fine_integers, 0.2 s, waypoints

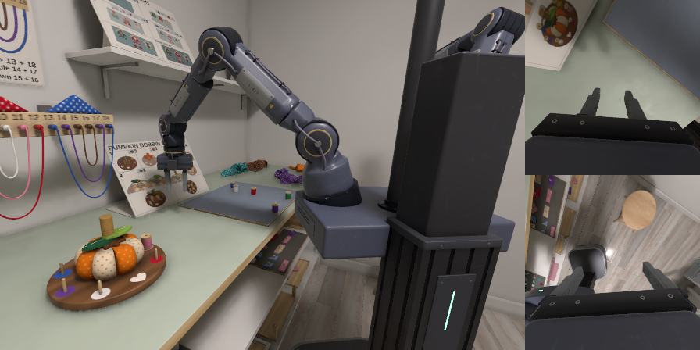R 408 -367 372, 0 0 -100, 0 -100 0, 110. L 284 627 126, 6 0 -100, -3 -100 0, 44. Base. Camera -573 421 378, 97 -12 -23, -11 -99 3
40804,-36702,37183,31406,2,-29,11000,28383,62729,12602,-31364,446,-961,4438,0,0,0

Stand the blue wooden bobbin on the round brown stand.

40749,-36640,37213,31417,0,-19,11000,33734,59995,12002,-31404,488,-22,4438,-12,20,-13
